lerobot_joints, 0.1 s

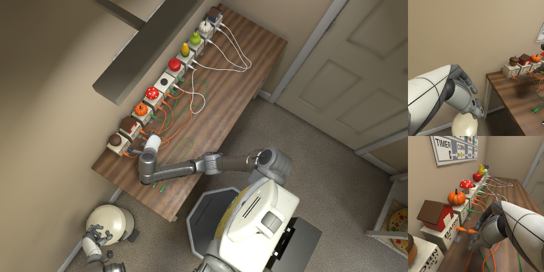R joints 31 -4 -35 87 -34 -115 127, 643 -95 92, 50 0 -86, 0 -100 0, 0, tips 18 40 122, 19 61 123, 7 49 67, -12 47 60. L joints 0 69 -1 132 69 -55 53, 520 336 202, 0 -54 -84, -100 0 0, 5, tips 17 -36 122, 18 -66 124, 7 -47 80, -11 -44 72. Torso joints 767. Base. Camera 245 128 1513, 11 -27 -96, -84 -54 6
{"right_j1.pos": 31.4, "right_j2.pos": -3.6, "right_j3.pos": -34.8, "right_j4.pos": 87.4, "right_j5.pos": -33.7, "right_j6.pos": -115.3, "right_j7.pos": 127.3, "right_grip.pos": 0, "right_thumb_x.pos": 18.0, "right_thumb_y.pos": 39.9, "right_thumb_z.pos": 121.7, "right_index_x.pos": 19.2, "right_index_y.pos": 61.2, "right_index_z.pos": 122.8, "right_middle_x.pos": 7.3, "right_middle_y.pos": 49.3, "right_middle_z.pos": 67.1, "right_ring_x.pos": -11.6, "right_ring_y.pos": 47.3, "right_ring_z.pos": 60.2, "left_j1.pos": -0.2, "left_j2.pos": 68.6, "left_j3.pos": -1.1, "left_j4.pos": 132.3, "left_j5.pos": 68.6, "left_j6.pos": -55.4, "left_j7.pos": 52.8, "left_grip.pos": 5, "left_thumb_x.pos": 17.2, "left_thumb_y.pos": -35.7, "left_thumb_z.pos": 122.0, "left_index_x.pos": 18.2, "left_index_y.pos": -66.4, "left_index_z.pos": 124.0, "left_middle_x.pos": 6.7, "left_middle_y.pos": -46.8, "left_middle_z.pos": 79.7, "left_ring_x.pos": -10.7, "left_ring_y.pos": -43.7, "left_ring_z.pos": 71.5, "t1.pos": 766.8, "forward.pos": 0.0, "left.pos": 0.0, "turn_left.pos": 0.0}

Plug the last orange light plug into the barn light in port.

{"right_j1.pos": 31.0, "right_j2.pos": -2.5, "right_j3.pos": -36.7, "right_j4.pos": 86.1, "right_j5.pos": -31.6, "right_j6.pos": -114.4, "right_j7.pos": 130.3, "right_grip.pos": 0, "right_thumb_x.pos": 20.0, "right_thumb_y.pos": 49.3, "right_thumb_z.pos": 117.8, "right_index_x.pos": 20.4, "right_index_y.pos": 53.0, "right_index_z.pos": 118.7, "right_middle_x.pos": 7.3, "right_middle_y.pos": 49.3, "right_middle_z.pos": 67.1, "right_ring_x.pos": -11.5, "right_ring_y.pos": 46.9, "right_ring_z.pos": 59.5, "left_j1.pos": -0.1, "left_j2.pos": 68.6, "left_j3.pos": -1.2, "left_j4.pos": 132.3, "left_j5.pos": 68.5, "left_j6.pos": -55.5, "left_j7.pos": 52.9, "left_grip.pos": 4, "left_thumb_x.pos": 17.6, "left_thumb_y.pos": -35.6, "left_thumb_z.pos": 122.0, "left_index_x.pos": 18.5, "left_index_y.pos": -65.7, "left_index_z.pos": 123.9, "left_middle_x.pos": 6.5, "left_middle_y.pos": -47.1, "left_middle_z.pos": 80.1, "left_ring_x.pos": -10.7, "left_ring_y.pos": -43.7, "left_ring_z.pos": 71.2, "t1.pos": 767.0, "forward.pos": 0.0, "left.pos": 0.3, "turn_left.pos": 0.0}
